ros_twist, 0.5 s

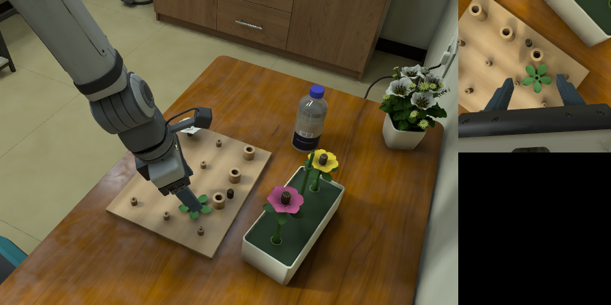R 501 371 66, 25 30 -92, 78 -63 1, 68. Camera 803 25 631, -38 58 -72, 81 58 4

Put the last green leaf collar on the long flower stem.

twist: {linear: {x: 0.017, y: 0.006, z: -0.003}, angular: {x: 0.00, y: 0.01, z: -0.69}}
gripper: {position: 0.068}
